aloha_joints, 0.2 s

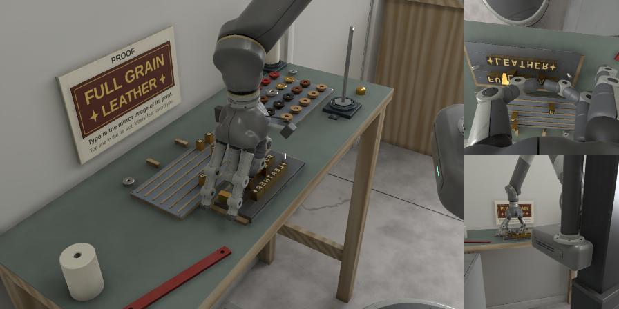R joints -7 25 5 116 -15 48 -72, 517 92 42, -3 0 -100, 30 95 -1, 7, tips 0 -16 158, 30 109 170, 0 14 159, -30 107 170. Torso joints 803. Base. Camera 333 833 631, 23 -79 -57, -97 -26 -3
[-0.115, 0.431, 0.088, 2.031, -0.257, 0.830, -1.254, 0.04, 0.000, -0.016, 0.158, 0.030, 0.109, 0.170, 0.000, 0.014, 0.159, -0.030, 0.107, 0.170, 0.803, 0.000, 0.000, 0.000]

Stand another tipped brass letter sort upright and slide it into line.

[-0.078, 0.478, 0.099, 1.956, -0.240, 0.941, -1.312, 0.00, 0.000, -0.013, 0.156, 0.030, 0.107, 0.171, 0.000, 0.009, 0.157, -0.030, 0.098, 0.175, 0.803, 0.000, 0.000, 0.000]
